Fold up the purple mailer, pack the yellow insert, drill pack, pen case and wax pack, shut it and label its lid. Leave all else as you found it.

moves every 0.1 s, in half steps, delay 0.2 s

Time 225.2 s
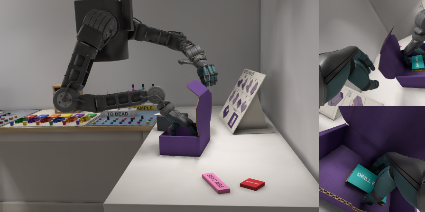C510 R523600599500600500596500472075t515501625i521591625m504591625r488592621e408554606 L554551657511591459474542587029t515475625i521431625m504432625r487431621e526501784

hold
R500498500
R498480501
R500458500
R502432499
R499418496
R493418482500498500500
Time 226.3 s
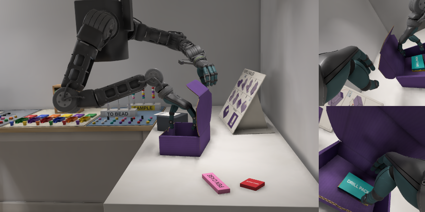C510 R522583597500600500596500472074t515502625i521591625m504591625r488592621e409553601 L554551657511591459474542587029t515475625i521431625m504432625r487431621e526501784

R455482395500488500500
R462488395500488500500
R476492393500486500500
R500502395500486500500
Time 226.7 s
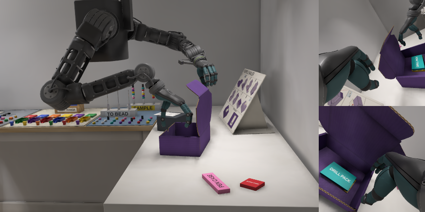C510 R513576577501600500598499479074t515502625i521591625m504591625r488592621e400546591 L554551657511591459474543587029t515475625i521431625m504432625r487431621e526501784

R523512394500484500500e537486440
R539518395498482501500
R546520394498482501500
R547522396500482500500
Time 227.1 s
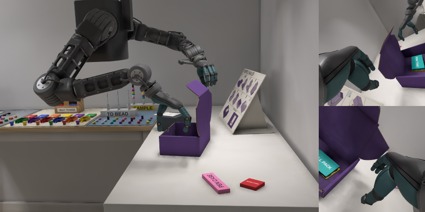C510 R511576556500600501599500490074t515502625i521591625m504591625r488592621e401540580 L554551657511591459474542587029t515475625i521431625m504432625r487431621e526501784

R547522396500482500500
R550522399499482498500
R552524399499482498500
R558528403500482500500
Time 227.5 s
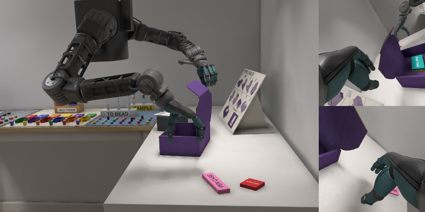C510 R521580535500600501600500503074t515502625i521591625m504591625r488592621e414536566 L554551657512591459474542587029t515475625i521431625m504432625r487431621e526501784

R560530406498482501500
R556534417497484500500
R546540433499488498500
R530548458500492500500
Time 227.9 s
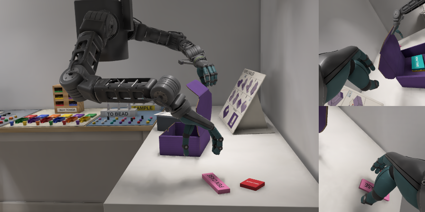C510 R532585516500600501599500516074t515502625i521591625m504591625r488592621e434532556 L554551657512591459474542587029t515475625i521431625m504432625r487431621e526501784

R515554478
R505548491
R500536497
R500518500
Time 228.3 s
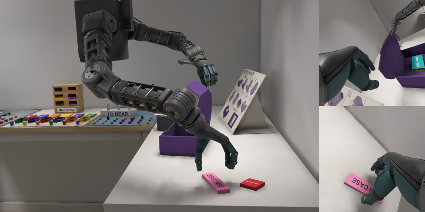C510 R539594506500600501597500523074t515502625i521591625m504591625r488592621e451531556 L554551657512591459474542587029t515475625i521431625m504432625r487431621e526501784

hold
hold
hold
R499512493t500504500i500495500m500495500r499495500
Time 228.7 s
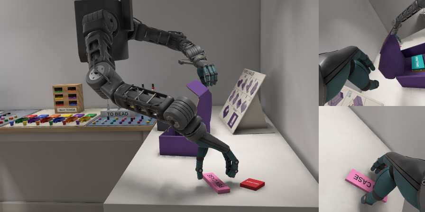C510 R539599506500600500597500523074t515502625i521591625m504591625r488592621e454532557 L554551657511591459474542587029t515475625i521431625m504432625r487431621e526501784

R500522487
R501526492t500504500i500495500m500495500r500495500
R500522497t500504500i500496500m500496500r500496500
R498516501t500504500
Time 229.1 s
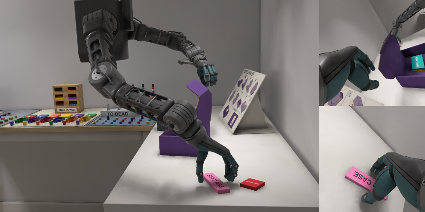C510 R539602504500600501597500522067t515505625i521587625m504587625r487587621e456531557 L554551657511591459474542587029t515475625i521431625m504432625r487431621e526501784

R500506500t500501500i500499500m500499500
Rt500506500i500496500m500498500
Rt500511499i499493500m500496500
Rt500515499i499491500m500495500
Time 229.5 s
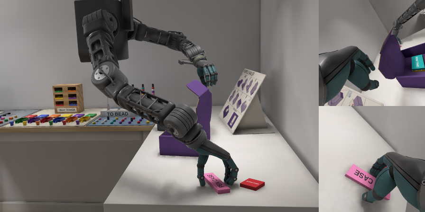C510 R540604504500600501597500523060t515508625i521584625m504584625r487584621e458531558 L554551657511591459474542587029t515475625i521431625m504432625r487431621e526501784

Rt500513498i500490499m500494499r500491500
Rt501510499i500490499m500493500r500488500
Rt501508499i500491499m500493500r500488500
Rt500507499i500492499m500494500r500492500
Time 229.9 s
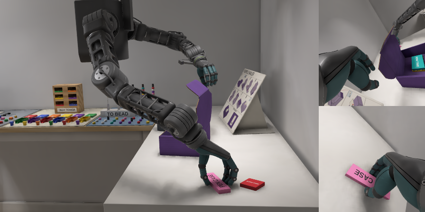C510 R540604504500600501597500523037t515524623i521575625m504578624r487579621e458531558 L554551657511591459474542587029t515475625i521431625m504432625r487431621e526501784

Rt500508499i500491499m500495500r500498500
Rt500510498m500496500r500498500
R498500501500500500500t500511498i500492499m500496500
Rm500495499
Rt500512497i500491498
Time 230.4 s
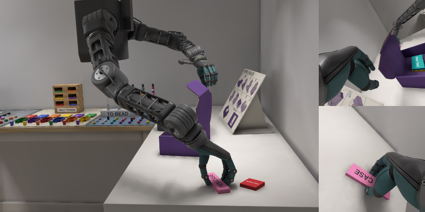C510 R540604504500600501597500523032t516525624i521571625m504572625r487572622e458531558 L554551657511591459474542587029t515475625i521431625m504432625r487431621e526501784

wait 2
R499504498
hold
R499506498
R497506500
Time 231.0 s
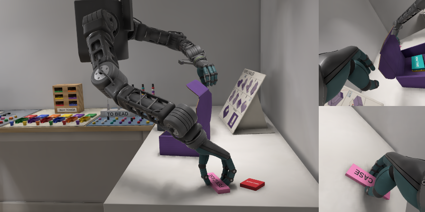C510 R540604504500600501597500523031t516525624i521570625m504571625r487571622e458531558 L554551657511591459474542587029t515475625i521431625m504432625r487431621e526501784

hold
hold
R497496500
R497484502
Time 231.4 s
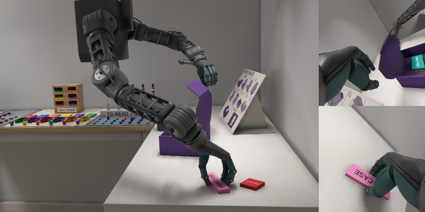C510 R540604504501600501597499523031t516525624i521570625m504571625r487571622e458531557 L554551657511591459474542587029t515475625i521431625m504432625r487431621e526501784

R495464504
R493450511500502500500
R480446529500506500500
R464452552500510500500
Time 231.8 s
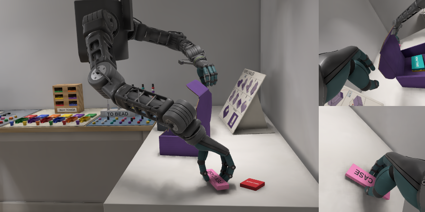C510 R539599504500600500597500522031t516525624i521570625m504571625r487571622e455531557 L554551657511591459474542587029t515475625i521431625m504432625r487431621e526501784

R449460574500514500500
R443464586502516499500
R445466595502516499500
R448468598503518500500
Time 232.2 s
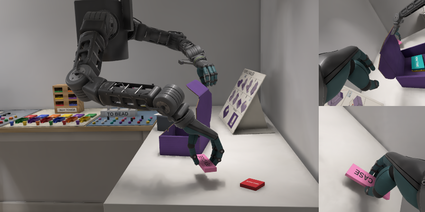C510 R531590515500600500599500515031t516525624i521570625m504571625r487571622e436533557 L554551657511591459474542587029t515475625i521431625m504432625r487431621e526501784

R452472603503518500500
R454472603503518500500e422516552
R457472603500516500500
R457472603500518500500
